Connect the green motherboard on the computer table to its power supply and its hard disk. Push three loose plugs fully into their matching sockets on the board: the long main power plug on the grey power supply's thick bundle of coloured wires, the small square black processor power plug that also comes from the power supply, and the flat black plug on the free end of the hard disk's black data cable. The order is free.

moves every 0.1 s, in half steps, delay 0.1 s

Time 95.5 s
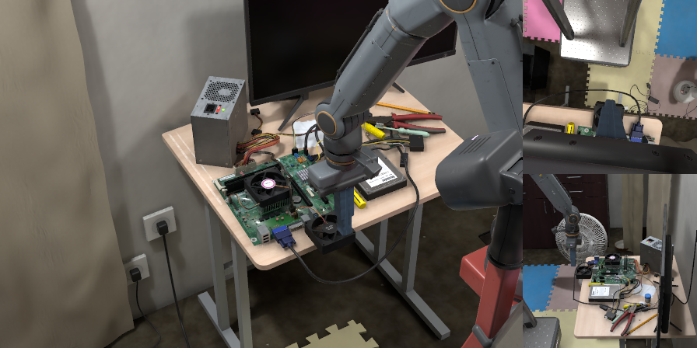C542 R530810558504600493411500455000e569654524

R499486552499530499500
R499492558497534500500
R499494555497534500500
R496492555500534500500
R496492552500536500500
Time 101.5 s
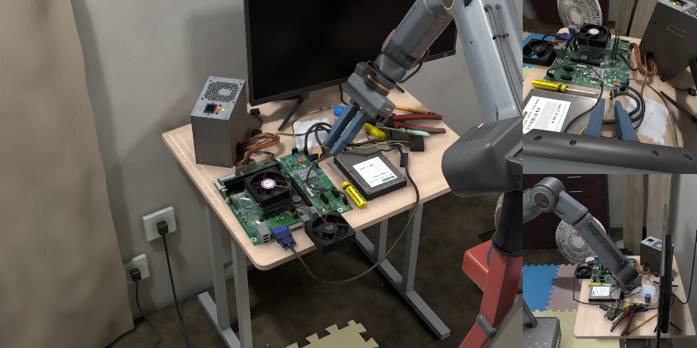C542 R527823632443576469453501588022e582691580

hold
hold
hold
hold
R494500494497504506500
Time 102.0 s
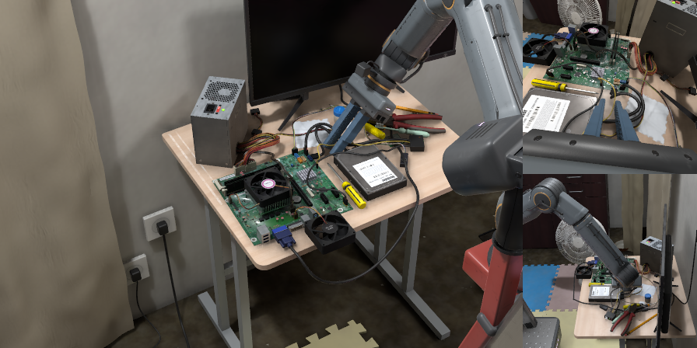C542 R527823633443576469453501588022e582691580

R490500493494508511500
R484502493493512518500
R480504492492516523500
R479502490492514523500
R477500492493512521500
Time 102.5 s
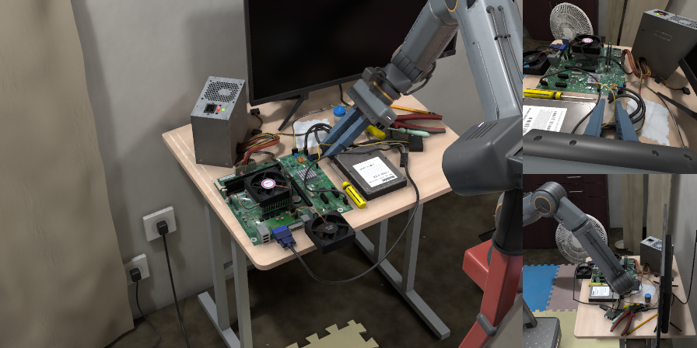C542 R523824631428563471463500593022e584695583

R477502492493508516500
R480500492496504510500
R486500492499502507500
R491500492
hold
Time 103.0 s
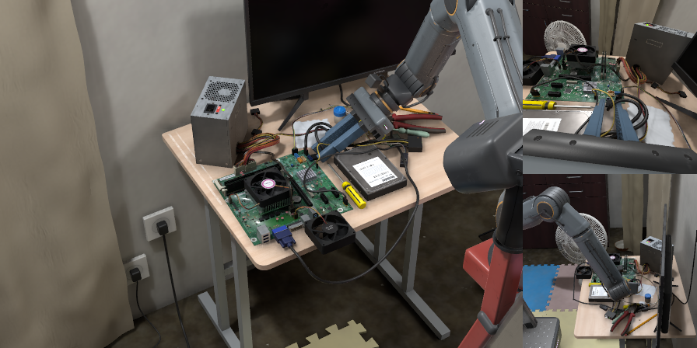C542 R519824630421555472467501594022e584697584

hold
hold
hold
hold
hold
R499502499500500500478
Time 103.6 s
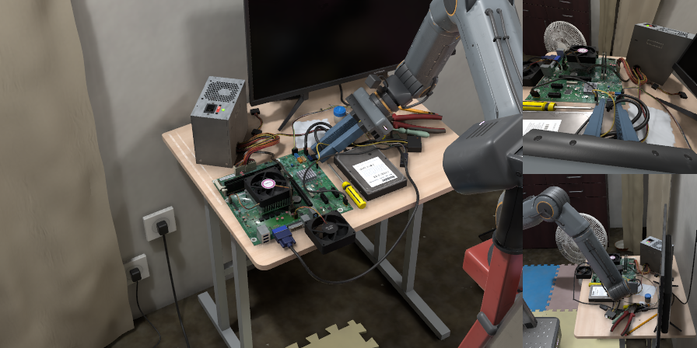C542 R519824630421555472467501594022e584698584

hold
hold
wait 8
R497500497
R497498494
hold
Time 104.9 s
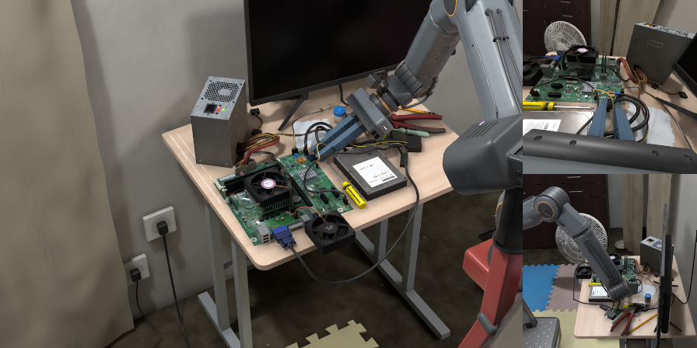C542 R519824630421555472467501594015e584697584

R496500496
hold
hold
hold
R497498497503496497500
R499496496504490493500
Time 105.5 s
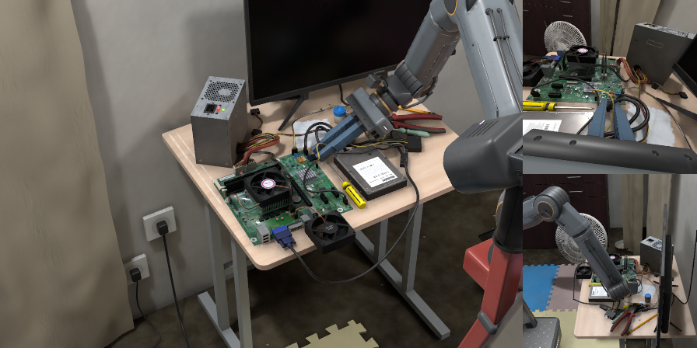C542 R519823629422556471465500594015e584697584

R499492496506484489500
R500490497507480482500
R500488497511484474500
R499490496515492470500
R496490496517496469500
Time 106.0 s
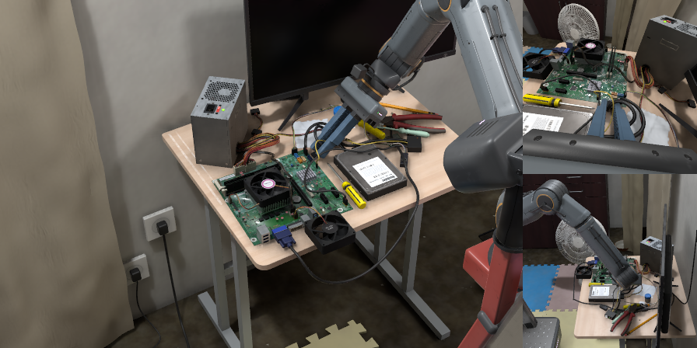C542 R519821629439572467453501588015e579690578

R493492496517498466500
R494492497517500466500
R496494496518500467500
R496496496518500467500
R496498499517500466500
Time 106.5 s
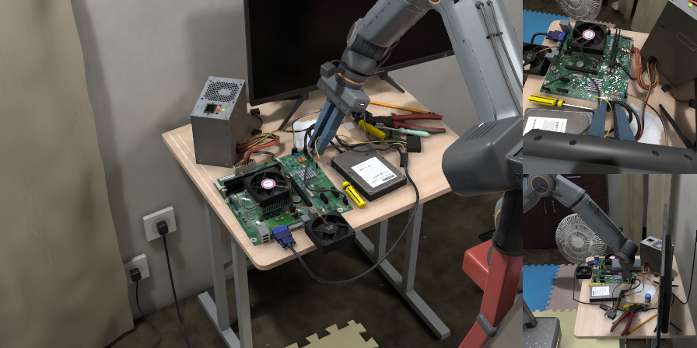C542 R518818628465592481453500588015e571680567

R497502500517500466500
R499502499517500466500
R497500497517500466500
R496500499517500466500
R497502497518500467500
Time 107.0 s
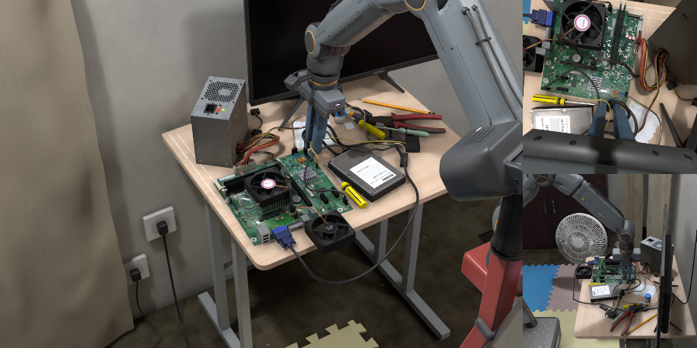C542 R517818628495600496453501588015e560678560

R496502496518500467500
R496500496518500465500
R496502496518500465500
R496504496518500467500
R496504496518500467500
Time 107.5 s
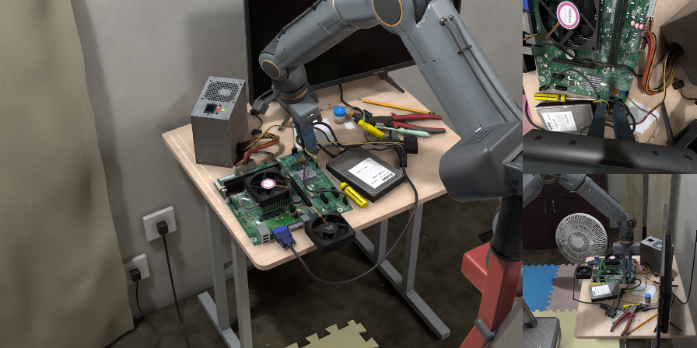C542 R515818628523597512453500588015e551680556

R497506494518502465500
R496504496517502466500
R497504497511500477500
R501504499506500486500
hold
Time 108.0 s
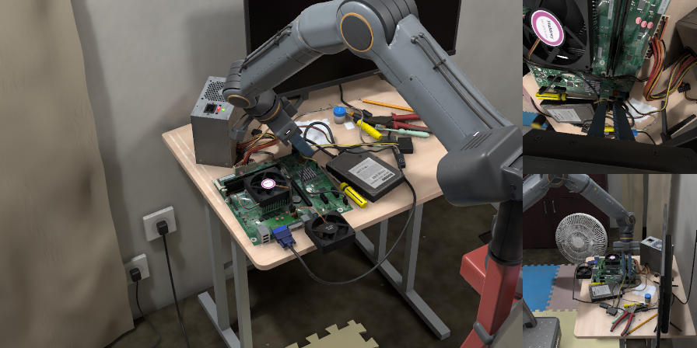C542 R514818627547585525453500588015e538689553

R501506499
hold
hold
hold
hold
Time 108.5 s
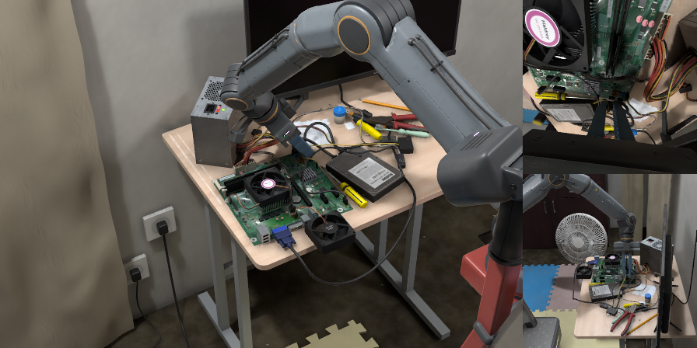C542 R514819627548584525453500588015e537691554

hold
R499500499
R497502500
R499506501
R499508501
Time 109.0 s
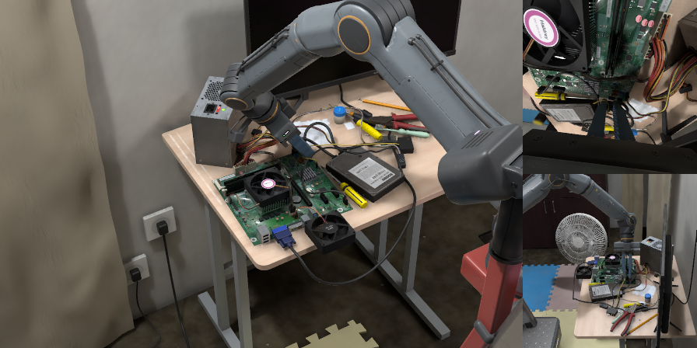C542 R514819627549584525454501589015e537691554

R499508501
hold
hold
hold
hold
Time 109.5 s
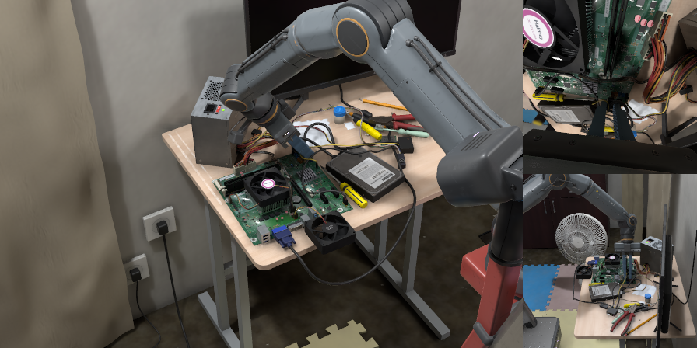C542 R514820628548584525454501589015e537692554

hold
R499504499
R500506500
R500508500
R500514500
R500518500
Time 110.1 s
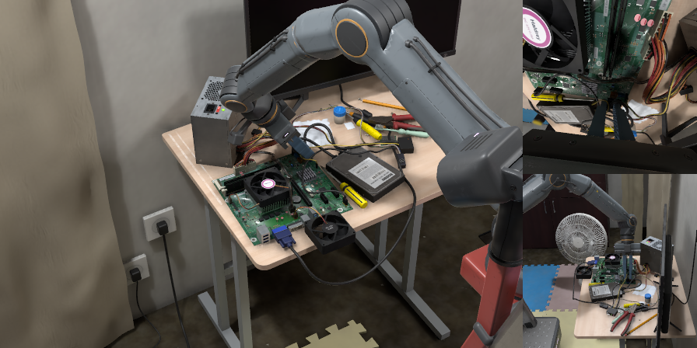C542 R514821628549583525454500589015e536693555

R500520500
R500522500
hold
R500524500
hold
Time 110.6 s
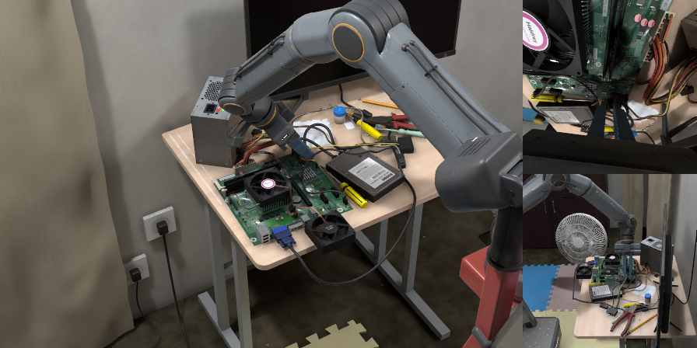C542 R514821628550583526454500589015e536694556

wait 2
R501526499
R501530499
R501534499
hold
R501534499
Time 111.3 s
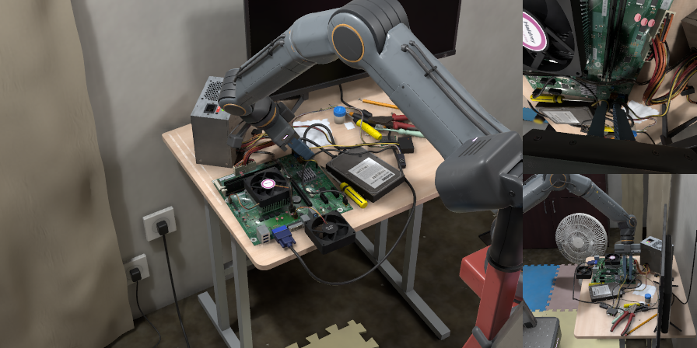C542 R514821628550582526454500589015e536694556

hold
hold
R501530499
R500528497
R500522497
R500516497
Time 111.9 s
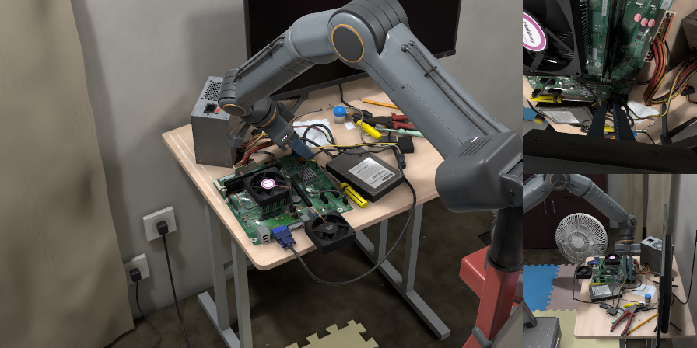C542 R514821628550582526454500589015e536694556

hold
R499514499
hold
hold
R499514499497500503509
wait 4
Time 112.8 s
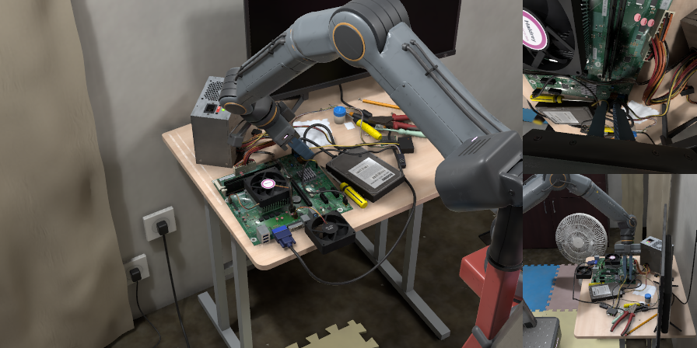C542 R514821628549583526454500589015e536694556

R500514497497498503509
R500514497499498501509
R500514497497500500509
R499514499497500500509
R499514499497500503509
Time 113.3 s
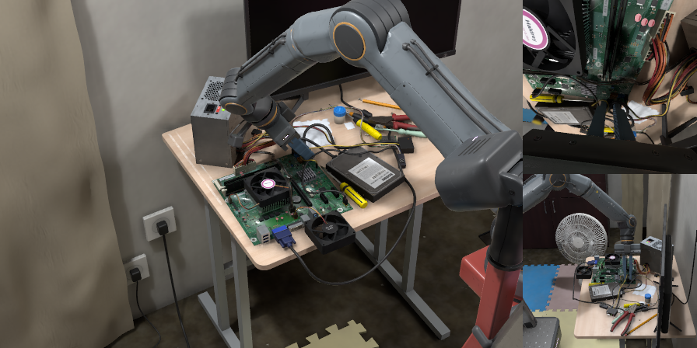C542 R514821628549583526454500589016e536694556

hold
hold
R500516500499500501510
R500518500499500501503
R500518500497498500497
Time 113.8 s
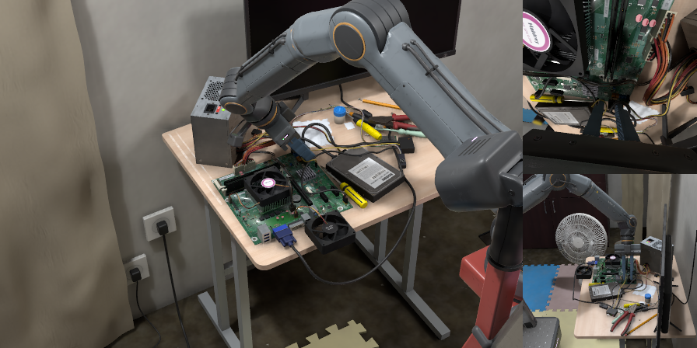C542 R514821628549583526454499589025e536694556

hold
R500518500
R500518497496500501497
hold
hold
R500518497496500501496
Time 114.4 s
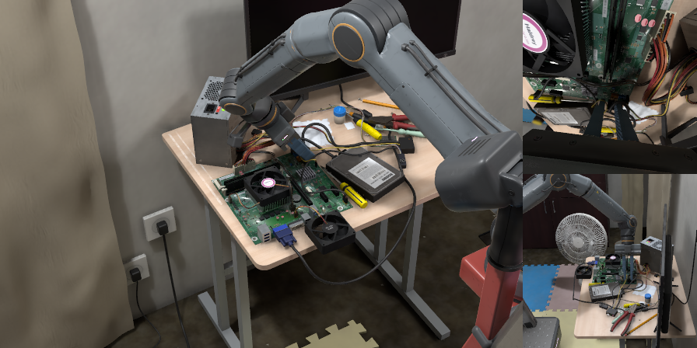C542 R514821629549583526454499589021e536694556

hold
hold
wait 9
R501514496
R501508496
R503500497
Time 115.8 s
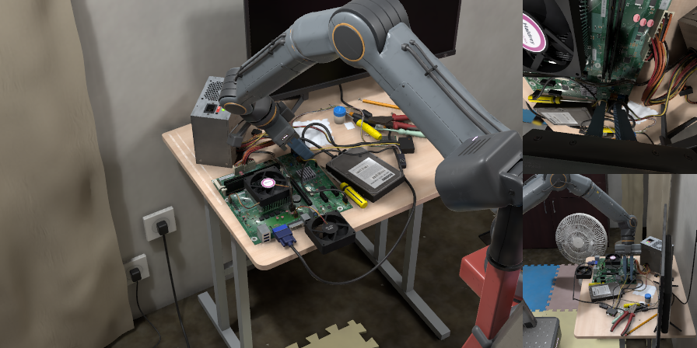C542 R514821629549583526454499589018e536694556

R503490497
R503482497497500503500
R503476497496500507500
R503470497492500517500
R503468497490500524500
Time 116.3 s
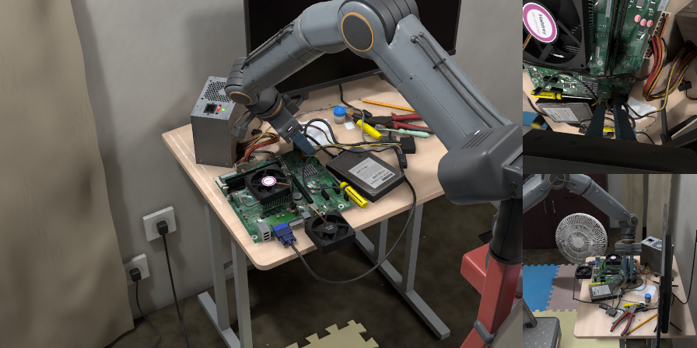C542 R515818630542588521454501589017e541688555

R504466499489500526500
R504470499489500526500
R504476501492500520500
R503482503496500513500
hold
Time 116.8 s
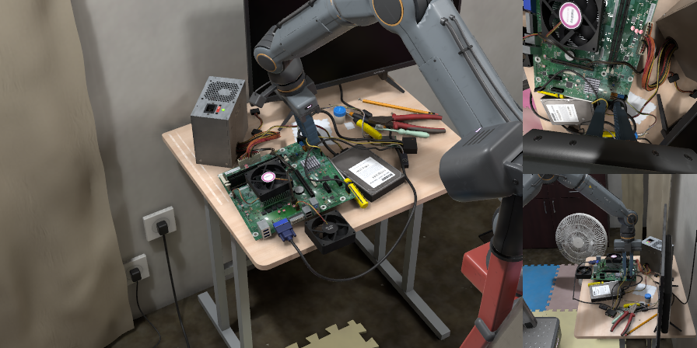C542 R517812630523597511453501589017e551679555

hold
R499496499
hold
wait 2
R499498499
R497500497500500503500
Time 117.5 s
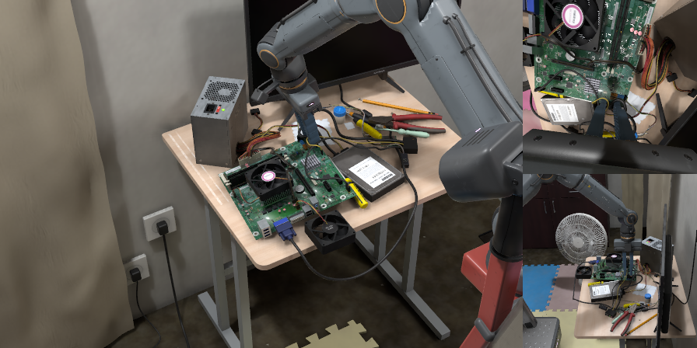C542 R517812630523597511454501589017e552679555

R493504496499498504500
R491508494499498504500
R490510493497500506500
R489508492497500506500
R490508493497498506500
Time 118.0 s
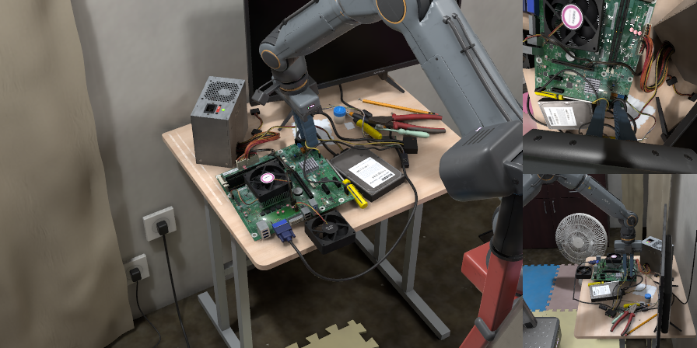C542 R515814629519598509453501588018e552680556

R491508494497498506500
R496508496499498504500
R496510496499498504500
R496510496499500507500
R496508496499500507500
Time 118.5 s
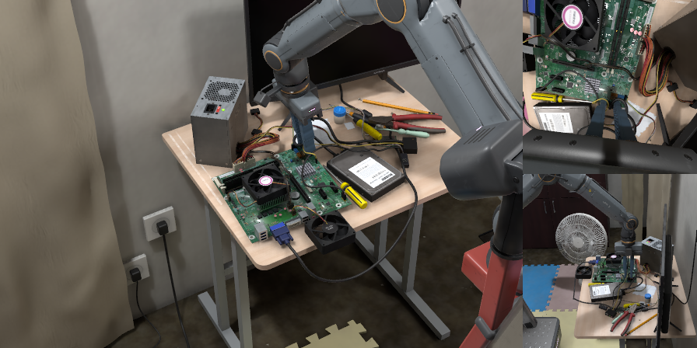C542 R514818629514599506451501587018e552680557

R497506497
hold
hold
R499498496
hold
hold
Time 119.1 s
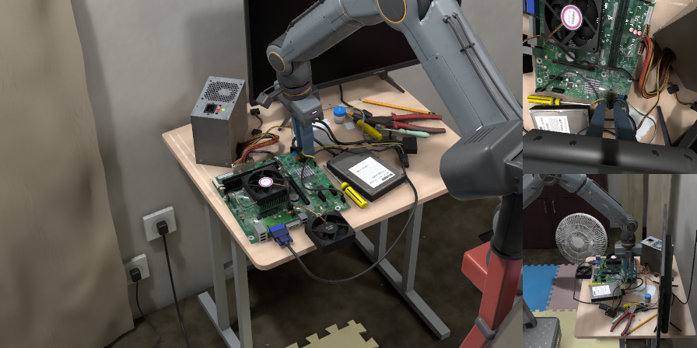C542 R513819629511599506451501587018e553681557

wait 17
R499498496499498504500
R499496496496498507500
R499496499494500511500
R499496499493502516500
R501494499493500518500
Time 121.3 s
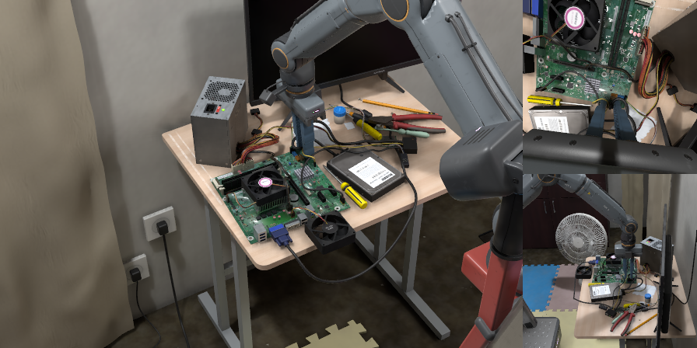C542 R513819628505600502451501587017e556680559

R500494500493500521500
R500494500493500521500
R500494500492500520500
R499494499492500520500
R500494497492500520500
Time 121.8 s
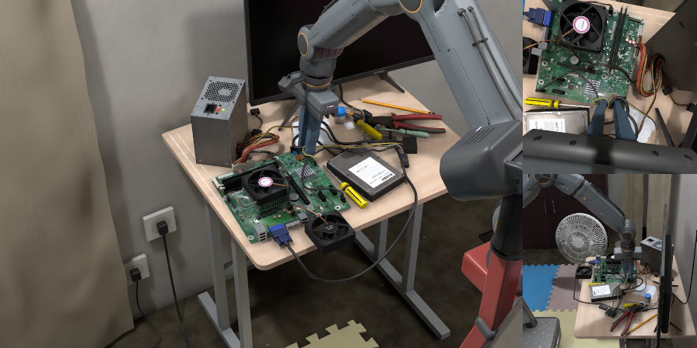C542 R513818629485599493451499587017e563679562

R500494497494500514500
R500496497499500507500
R499496496500500503500
hold
hold
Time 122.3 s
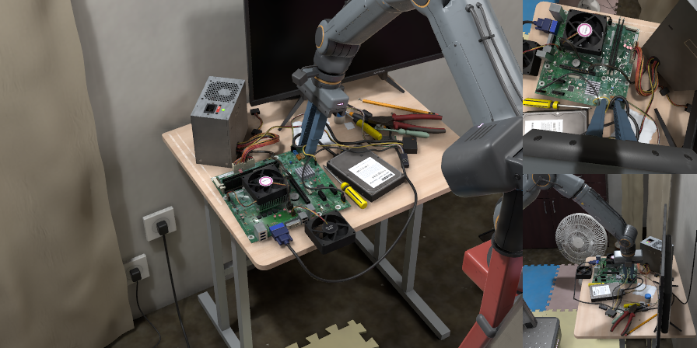C542 R513818629477597489451498587017e565678563

hold
hold
hold
hold
R500500497
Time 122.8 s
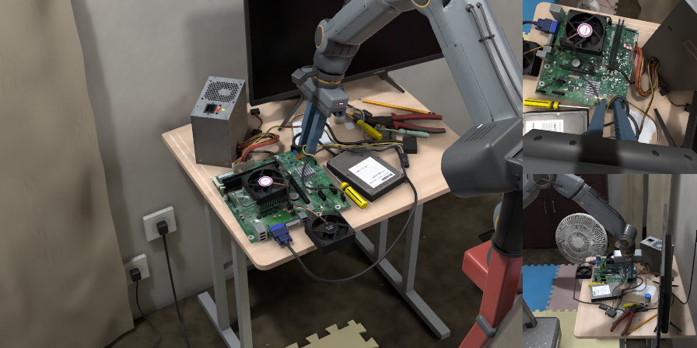C542 R513818629477597489451498587018e565678563

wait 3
R500498497500500500506
hold
hold
R497498497
hold
hold
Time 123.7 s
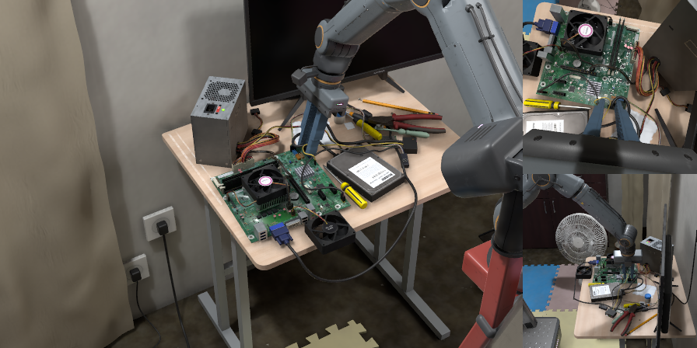C542 R513818629477597489451498587024e565678563

hold
R500498497
R500500497
R500500494
R500500494
hold
R499500496501500501500
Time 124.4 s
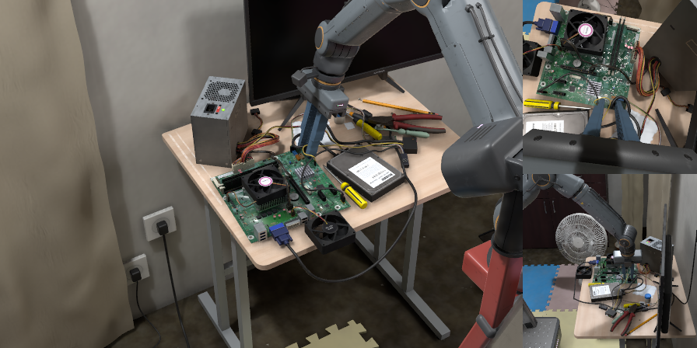C542 R513818628477597489451498587024e565678563

R500500494506500503500
R499500496510500504500
R497498497513500507500
R500498497514500506500
R500500497514500506500
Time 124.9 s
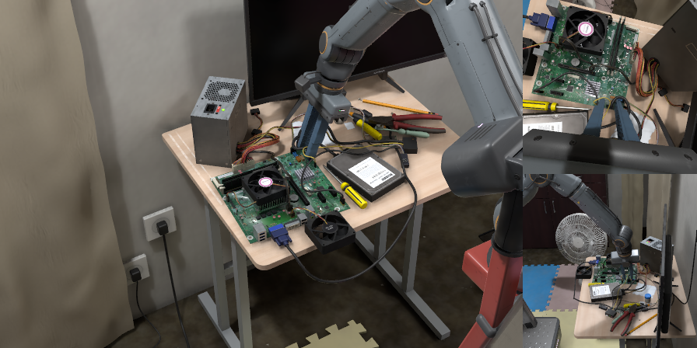C542 R513818628473596497451489587024e566675560

R499504499513500507500
R500504500513500507500
R501504501513500507500
R501504501513500507500
R501504501514500506500
